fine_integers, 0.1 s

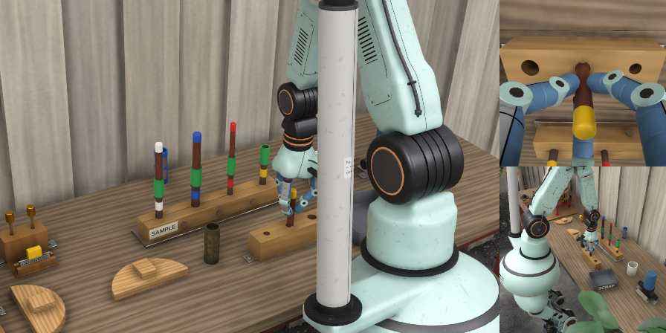R 290 -14 98, 0 0 -100, 49 87 0, 9, tips 0 -12 146, 11 7 146, -11 6 146. Base. Camera -810 903 1046, 69 -51 -51, -56 -83 5
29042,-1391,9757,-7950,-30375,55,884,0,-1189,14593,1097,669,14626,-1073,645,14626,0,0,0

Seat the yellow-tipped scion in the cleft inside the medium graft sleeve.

29076,-1375,12899,-8214,-30300,57,0,0,167,13839,-703,-383,13467,723,-398,13470,-5,3,0
